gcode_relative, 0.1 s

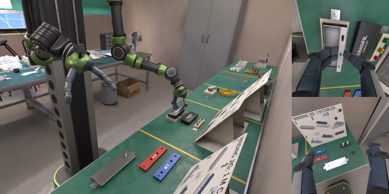R 468 -254 369, 74 -19 -65, -26 -97 -1, 126, tips 0 -75 146, 12 74 147, -12 74 147. L 495 370 58, 11 -4 -99, 99 1 11, 8, tips 0 14 145, 12 -11 146, -12 -11 146. Base. Camera 902 -555 596, -54 73 -43, 79 61 5

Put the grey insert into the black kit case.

T2 G91 G1 X0.0 Y0.8 Z-1.9 A0.3 B2.0 C-0.1 S0.0
